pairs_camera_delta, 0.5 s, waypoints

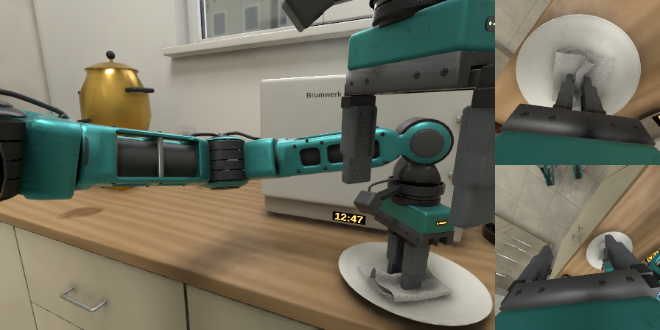R 127 16 218, 2 98 22, -33 -20 92, 94. L 242 169 410, 2 98 22, -19 -21 96, 18. Camera 280, -2 -98 -22

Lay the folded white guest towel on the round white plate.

R: position x=+0 y=+0 z=+0 | L: position x=+0 y=+0 z=+0 rotation rx=-0.1 ry=+0.0 rz=+0.0 grip=+16
